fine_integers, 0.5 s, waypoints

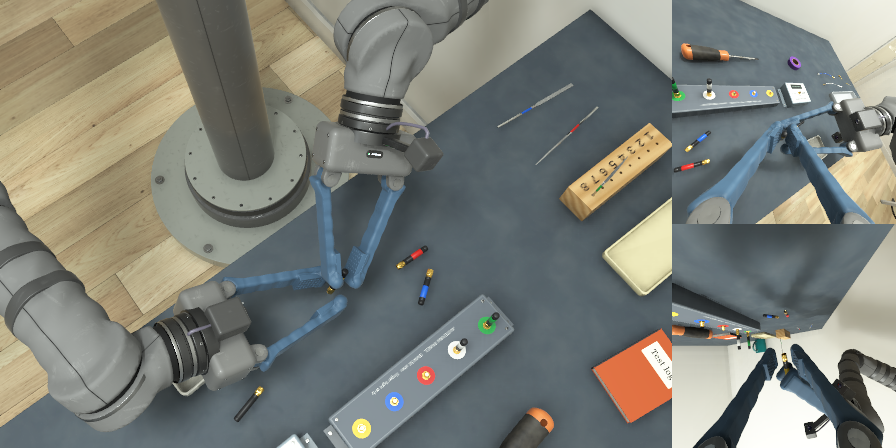R 620 -85 113, 0 91 -42, -100 0 0, 22. L 619 -60 144, 61 -51 -61, -32 -86 41, 6. Camera 801 -167 821, -33 18 -93, 48 88 0
62049,-8513,11302,-15190,15205,9702,2199,61879,-6045,14354,24233,-2006,9799,630

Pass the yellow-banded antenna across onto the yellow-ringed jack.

61866,-17076,13025,-20273,14564,8883,2145,63493,-6198,15139,24838,-1776,10013,45
